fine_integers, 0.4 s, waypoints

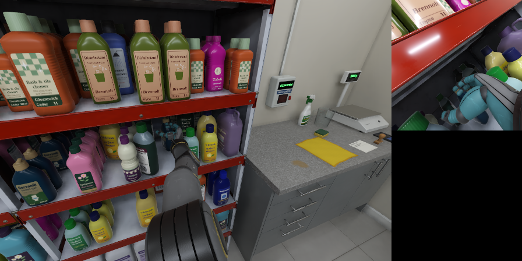R 592 -80 1259, 89 46 0, 46 -88 7, 45, tips 13 10 105, 20 68 106, 5 68 105. Base. Head -31 29. Camera 18 112 1585, 75 -45 -49, -52 -86 0
59182,-8003,125918,-19636,-5515,-19880,4550,1308,1008,10472,2020,6808,10574,505,6826,10532,0,0,0,-5433,5132

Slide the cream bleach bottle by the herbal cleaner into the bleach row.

58911,-7965,126052,-19634,-5515,-19893,4569,1354,996,10470,2016,6815,10571,501,6829,10536,-9072,1616,0,-5410,5127
